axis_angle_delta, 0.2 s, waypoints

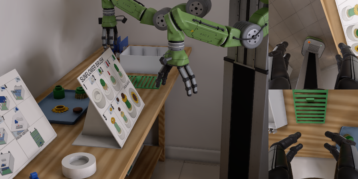R 343 -524 202, 0 0 -100, 65 76 0, 61, tips 18 -39 147, 18 38 147, -18 38 147, -18 -39 147. L 413 133 181, 0 0 -100, 29 -96 0, 126, tips 18 74 147, 18 -74 147, -18 -74 147, -18 74 147. Base. Camera 1345 1424 757, -47 -81 -34, -86 51 -3

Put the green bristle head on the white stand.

right position: 2.0 0.9 -0.7; rotation: 0.97 0.18 -0.15 0.1; gripper: 6.1; thumb: 0.0 0.0 0.0; index: 0.0 0.0 0.0; middle: 0.0 0.0 0.0; ring: 0.0 0.0 0.0
left position: 0.0 -0.2 0.0; rotation: 0.99 -0.12 0.08 0.1
base: 0.0 0.0 0.0
